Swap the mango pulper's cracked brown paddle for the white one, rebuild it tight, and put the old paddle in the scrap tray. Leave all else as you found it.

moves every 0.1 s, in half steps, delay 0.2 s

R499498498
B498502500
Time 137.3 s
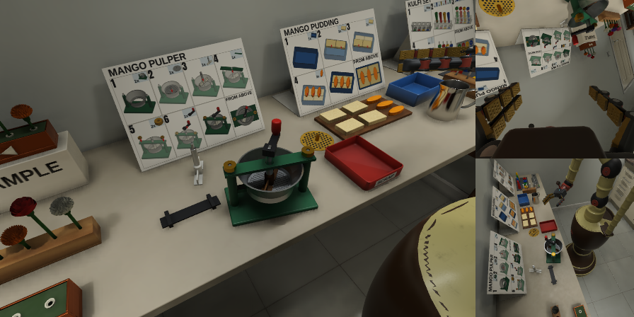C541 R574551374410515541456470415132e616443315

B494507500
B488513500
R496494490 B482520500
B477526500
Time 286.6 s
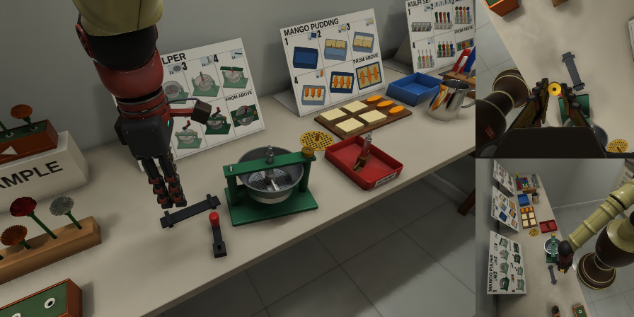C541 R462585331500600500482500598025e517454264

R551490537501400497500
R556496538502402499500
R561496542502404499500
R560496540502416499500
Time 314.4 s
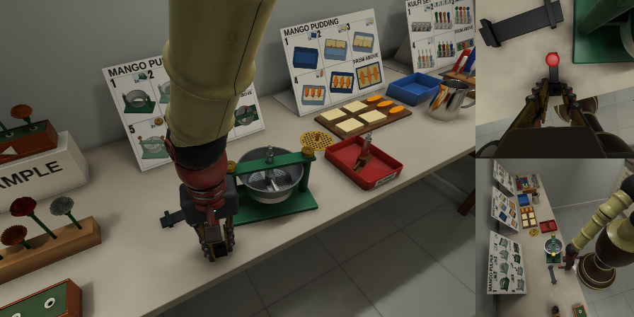C541 R479620320500600500598500521026e516465270

R502450499
R502424499
R502410496
R503398498
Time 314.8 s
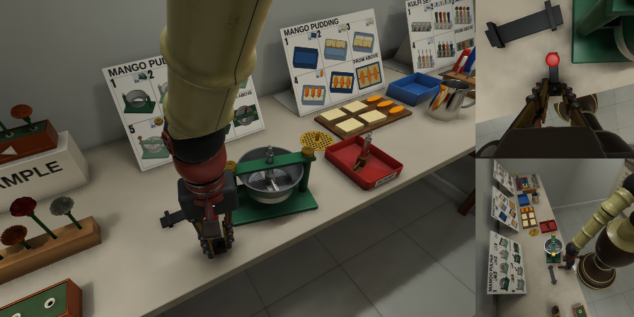C541 R479615320499600500598501521025e518462268

R504394500499498498500
R506392506
R510394513
R525404529
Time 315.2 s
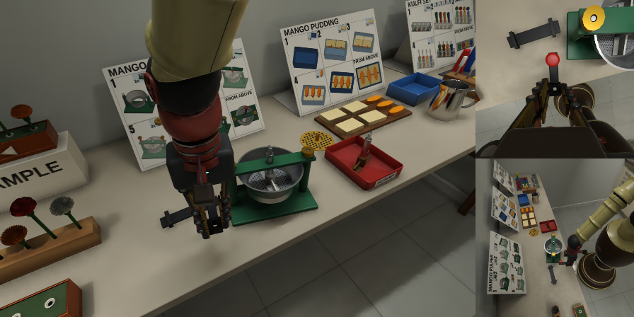C541 R480595320499600501598500522025e524451259

R542422549500498500500
R557450569
R565478578500498500500
R566492584
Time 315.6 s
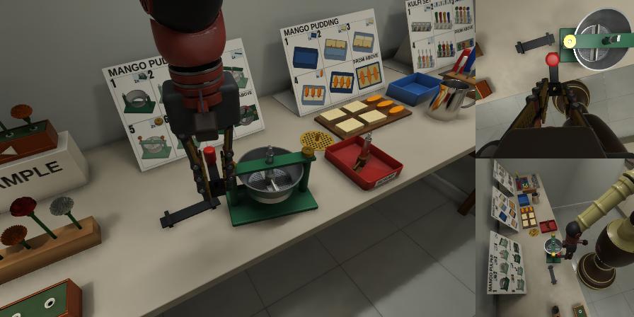C541 R484575326499600501597501523025e532445254

R567496581501498497500
R563496576502498499500
R558496567
R546496552
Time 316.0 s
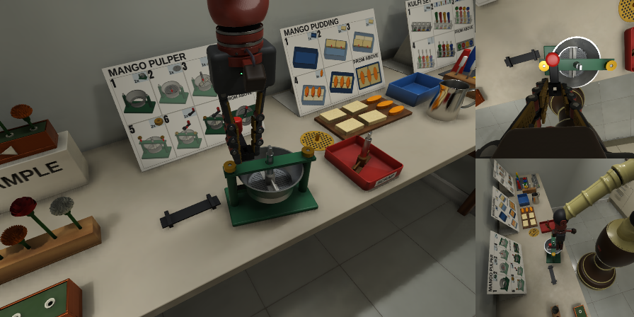C541 R498572344499600499597501524025e535447263

R533496534
R517496516
R505498504
R502498499
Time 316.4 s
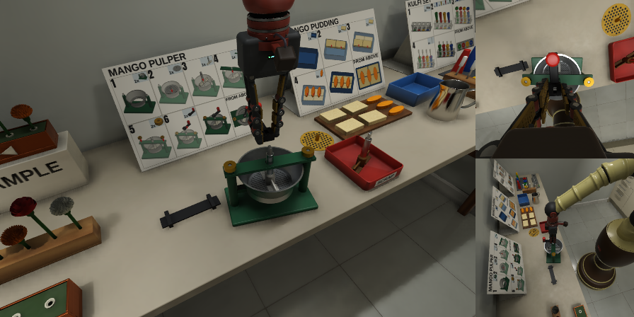C541 R507572356499600500597501525025e538450269

hold
hold
R502500496
R503504493
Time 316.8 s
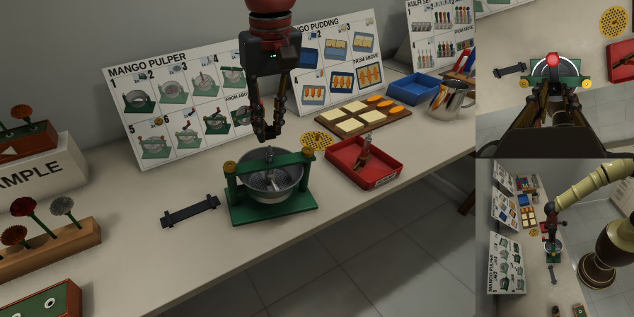C541 R508572357499600500597501525025e538450270

R505506492
R505506492500502500500
R505506492
R505508492
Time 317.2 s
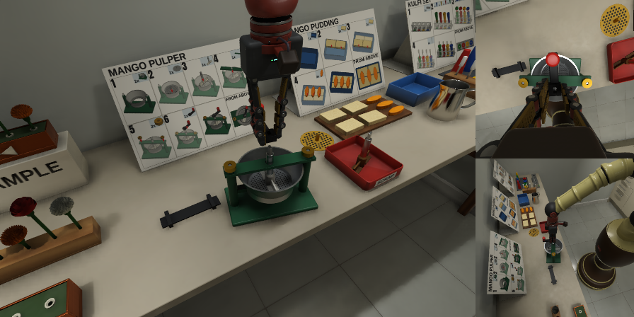C541 R508574356499600500597501525025e538450270

R503508493
R504508495
R504506495500502500500
R502508496
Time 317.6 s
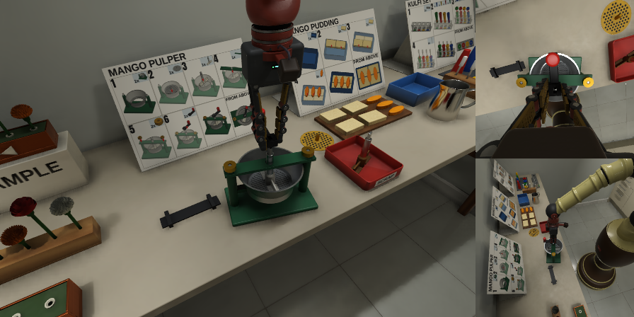C541 R508576354499600500597501524025e538451270

R502508499
R502508499
R503508498
R503508498
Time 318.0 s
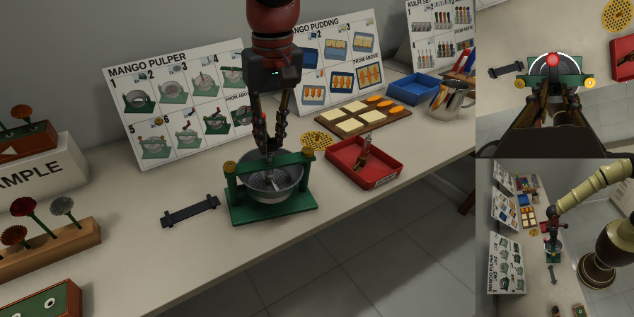C541 R508578354500600500597500523025e538452271

R502506499
R502506499
R502508499
R503508498
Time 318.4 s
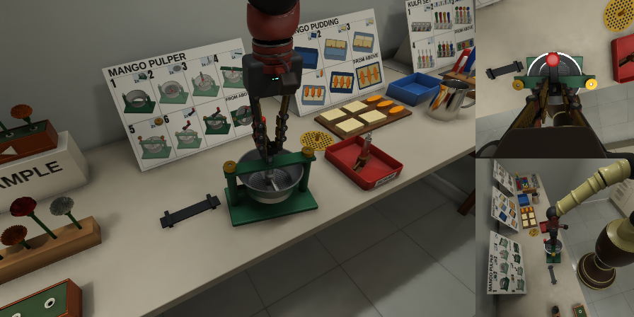C541 R508581354500600500597500523025e538452272

hold
hold
R502498499500500500517
R502496499
R502494499
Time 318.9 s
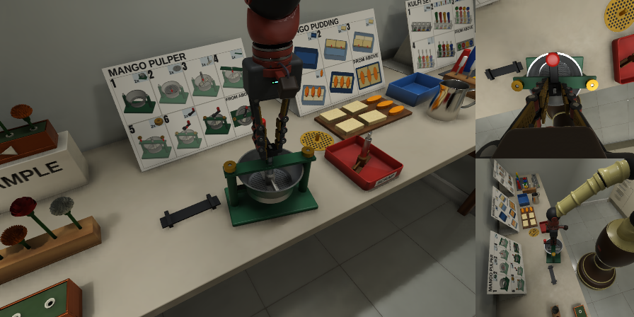C541 R508582354499600500597501523025e538453272

hold
hold
hold
hold
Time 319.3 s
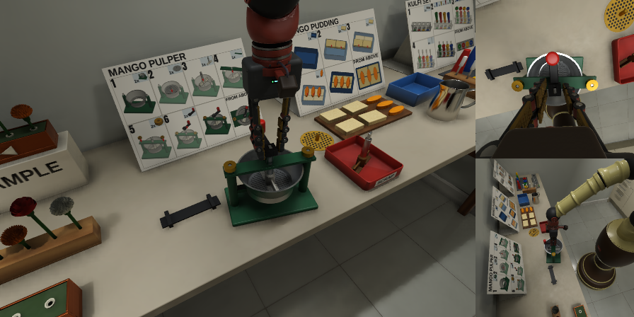C541 R508582354500600500597500523038e537453272

hold
R502476499
R504452495501500502540
R508432483504498502540
R512428467509496504540
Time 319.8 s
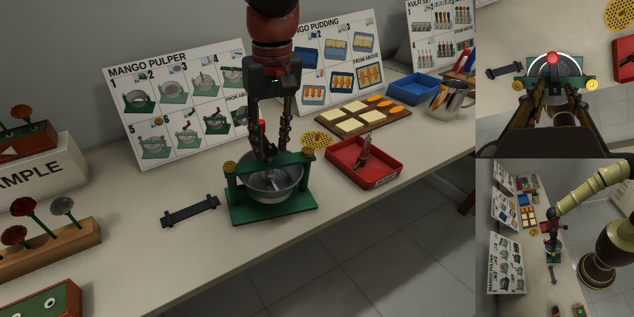C541 R508580354500600500597500523042e538452271

R520426448517496504540
R525430430522494505540
R527432422525494506540
R527432422523494507540
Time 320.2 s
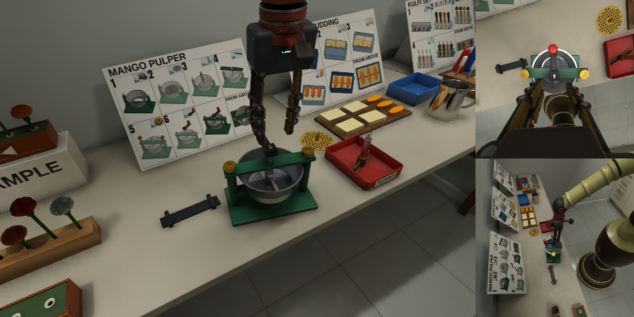C541 R511566348497600507597501525052e543443257

R527438429522494505500
R523444439519494505500
R517456452514494503500
R512468467508496502500
